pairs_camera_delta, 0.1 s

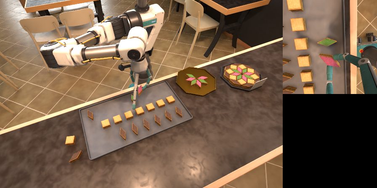R -7 -27 864, 3 64 76, 20 -75 63, 101, tips 0 -138 177, 15 8 201, -15 8 201. Base. Camera 721, -4 -64 -77

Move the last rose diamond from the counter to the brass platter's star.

position x=+82 y=-40 z=+29 rotation rx=+0.0 ry=-2.5 rz=-3.8 grip=-15 thumb thumb_x=+0 thumb_y=+1 thumb_z=+0 index index_x=-3 index_y=-1 index_z=-1 middle middle_x=+3 middle_y=-1 middle_z=-1 | base forward=+0 left=+0 turn_left=+0.0
